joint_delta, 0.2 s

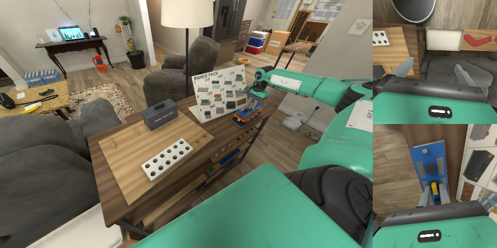R joints 107 81 -118 76 -87 80 -103, 514 -705 109, -1 -4 -100, 99 14 -1, 24. L joints 151 69 -124 123 120 -100 50, 405 349 367, 0 0 -100, 0 100 0, 110. Torso joints 628. Base. Head -28 45. Camera 126 -39 601, 63 -33 -71, -46 -89 0

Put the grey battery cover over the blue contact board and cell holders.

R500500501499501501499500 E501500
